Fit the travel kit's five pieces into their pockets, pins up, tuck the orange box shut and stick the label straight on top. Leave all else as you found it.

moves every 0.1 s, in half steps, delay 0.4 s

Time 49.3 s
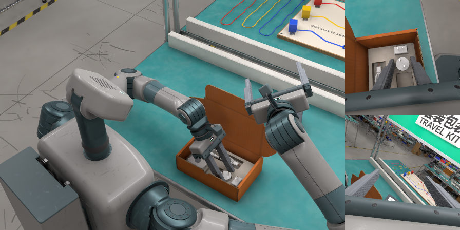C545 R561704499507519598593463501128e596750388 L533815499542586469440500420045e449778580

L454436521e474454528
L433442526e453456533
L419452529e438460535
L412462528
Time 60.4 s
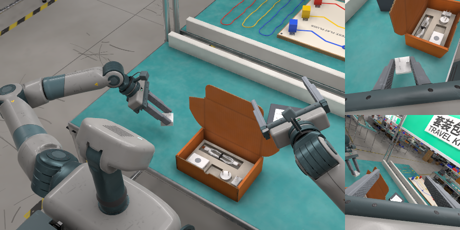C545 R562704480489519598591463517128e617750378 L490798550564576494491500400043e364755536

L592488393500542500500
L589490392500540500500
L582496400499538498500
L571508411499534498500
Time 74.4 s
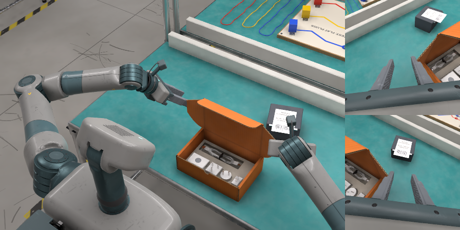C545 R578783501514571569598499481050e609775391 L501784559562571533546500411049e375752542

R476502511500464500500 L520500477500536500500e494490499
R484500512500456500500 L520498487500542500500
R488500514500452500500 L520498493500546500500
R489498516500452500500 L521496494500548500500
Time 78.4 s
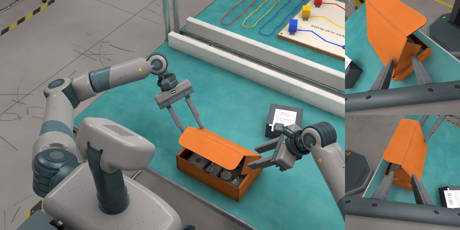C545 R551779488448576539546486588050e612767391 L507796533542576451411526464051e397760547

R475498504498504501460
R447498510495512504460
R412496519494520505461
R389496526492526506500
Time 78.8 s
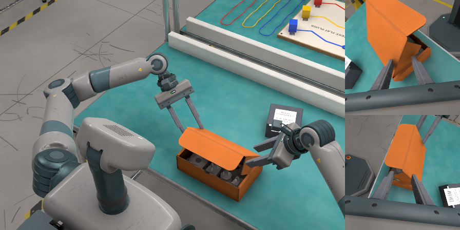C545 R550777488448576540548487587050e612767391 L507796533542576450411526464051e397760547

R375494530490528507500
R372496530490530507500
R382500529490528507500
R402508527492524506500 L498504494500502503500
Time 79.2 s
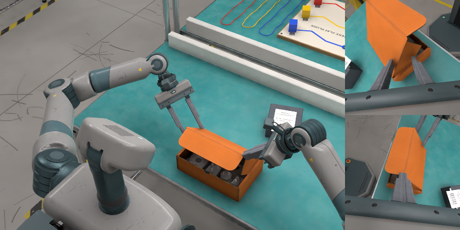C545 R541777490450576542555491583000e610767399 L507796533542576451411526464051e397760547

R434518522495516506500
R465528517498510504500 L498506494500504503500
R488536511 L496506495500508503500
R500540507 L496508495500510503500
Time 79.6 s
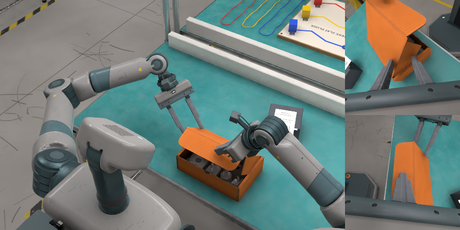C545 R520777496455577545568498573000e603767417 L507797533542576450411526464051e397760547

R502540503 L496508495500510503500
R505538504 L496510495500508503500
R504538502 L495512494500506503500
R504538502 L495512494
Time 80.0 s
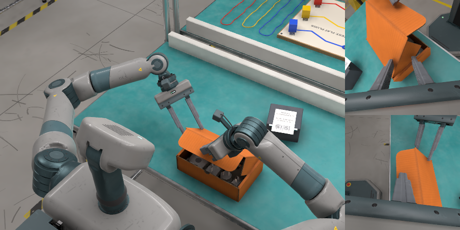C545 R513782499456577546573500569000e600772420 L507797533541576449410527466051e398761547

R504538502 L496512491
R504538502 L496514491
R504538502 L497514492498500504500
R502538499 L497516492496500505500
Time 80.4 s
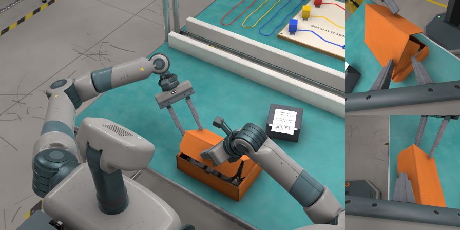C545 R514789500455576547573500569000e599776417 L507798532539576448408527470051e399761547

R500530493 L497516492492500509500
R498522484 L495518494485502514500
R505502476498502504500 L497518492477502520500
R516482475496506508500 L498520494471500525500
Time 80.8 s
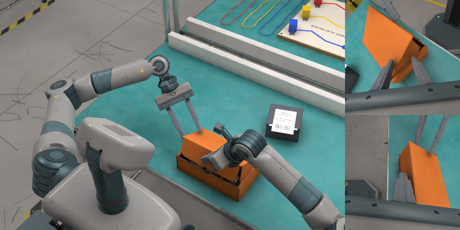C545 R514795500455577546573501569000e598781414 L506799531538576447408526471051e399762547

R538470487492510519500 L499520496471500525500
R556466505488514527500 L500518497474500522500
R573468520484516535500 L499516498482500516500
R581470531483516538500 L500512497488500511500
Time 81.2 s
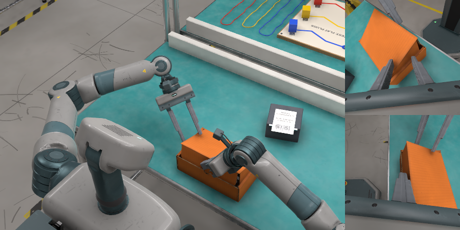C545 R514798498455576546573502568000e599782411 L505802531533573440406517469050e404764547

R585472536482518539500 L499506498
R582476536482518539500 L499498498
R575480533482520539500 L499486498501496504500
R566488530482520539500 L502474499502492503500
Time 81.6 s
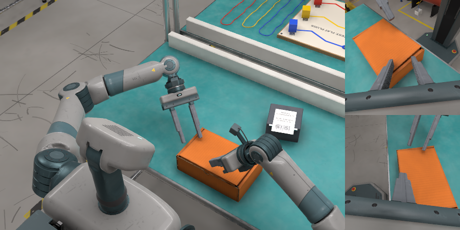C545 R524793499447572545577519562000e603781404 L506804531525567430405502468050e410765547

R555496526483520538500 L508468501502482503500
R548502524483520538500 L512470503505472504500
R544504522483520538500 L518478507505462504500
R543504523483520541500 L519482508506456505500
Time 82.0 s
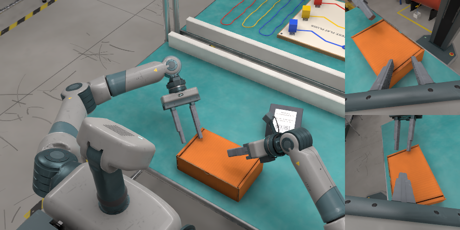C545 R538790505435563543575543550000e603782401 L506804531524566429406500467050e410765547

R541506521482518539500 L522484509506454505500
R544506522482518539500 L522484509506454505500e463478501
R544506522483518538500 L523484510506454505500e464480499
R547508525483520538500 L521486511506454505500e470478500
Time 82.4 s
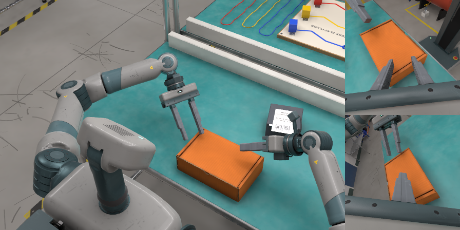C545 R547790509427551545568564536000e602785399 L508799531534569436412499452050e404762547

R551512527483520538500 L518486511506452505500
R556518530482520539500 L518486511506454505500
R563524533482520539500 L514488509505460504500
R565530536482520539500 L513488508505468504500
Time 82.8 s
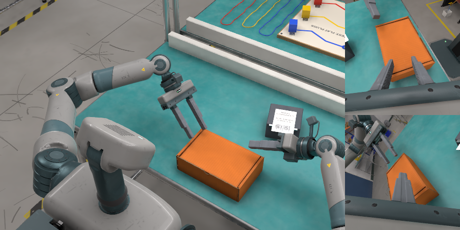C545 R554791513421538549553582521000e600789399 L512797533548573450429498430050e397759547

R568536536482520539500
R569536538482520539500
R569536538483520538500
R569534538484518535500
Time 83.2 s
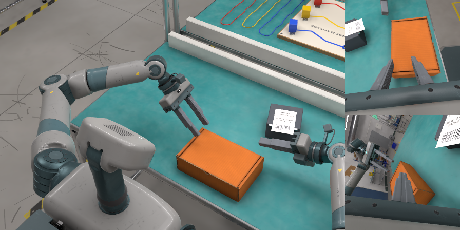C545 R565794519420525554534594507000e597792401 L515795535556576467450499414050e393756547

R560530532486516531500 L500498497
R548522527487514525500
R528512514492510516500
R512504506
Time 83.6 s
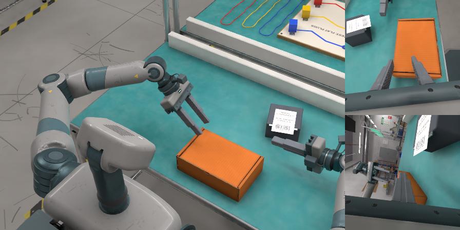C545 R577801526422513561511599494000e593794408 L516794536557577471455500411050e393755547

hold
hold
hold
hold
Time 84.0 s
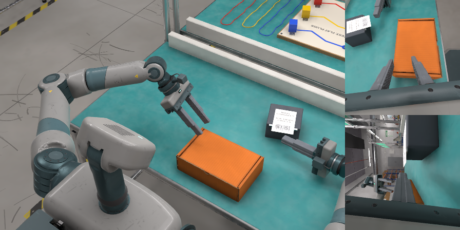C545 R584805530425506566496599487000e591794412 L516794536557577471455500411050e393755547

Re511484504
Re518474501
R500496497e524468499
Re524466499
Re523466500
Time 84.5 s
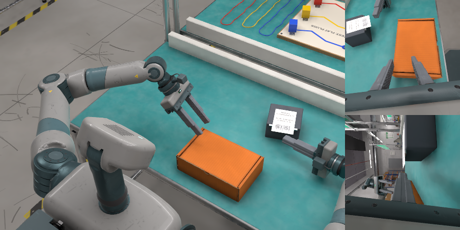C545 R584805530425506566496599487000e592794412 L516794536557577471455500411050e393755547

Re520468503
Re518468507 L499498498
hold
hold
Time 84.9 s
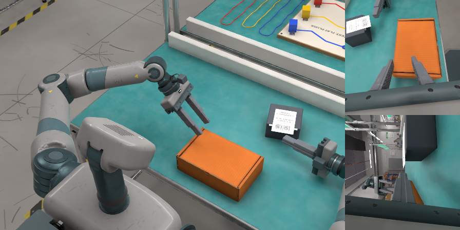C545 R584805530425506566496599487000e596788410 L516794536557577471455500411050e393755547

hold
hold
R498498501500500500522 L499498498500498500460
R498498507 L499498498500498500460
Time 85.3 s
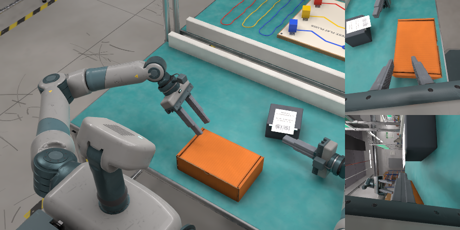C545 R585805530425506566496599487000e599784410 L516794536557577471455500411050e393755547

R496498515 L499498498500500500467
R494498525
R494498532
R493500538500498500500
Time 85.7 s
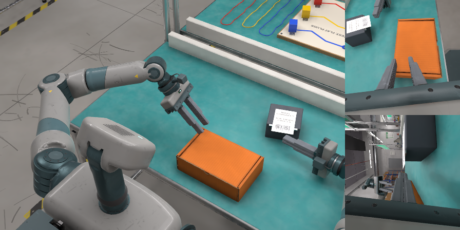C545 R585805531425506566496599487023e598784410 L516794536557577471455500411010e393755547

R495500534
R493498528
R495498516
hold
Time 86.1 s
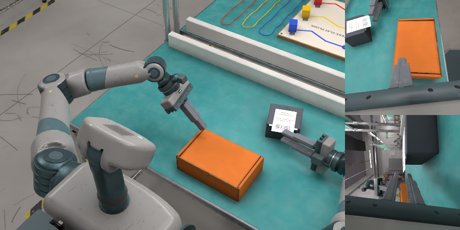C545 R584805536425506566496599487022e596783417 L516794536557577471455500411000e393755547

hold
hold
R499496496500500500478
hold
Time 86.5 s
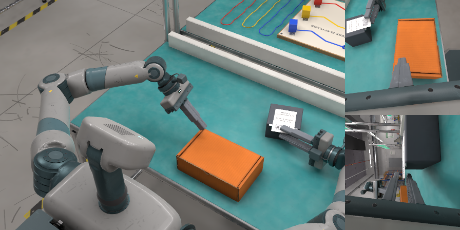C545 R583806540425506566496599487022e593781423 L516794536557577471455500411000e393755547

hold
hold
hold
R498496497
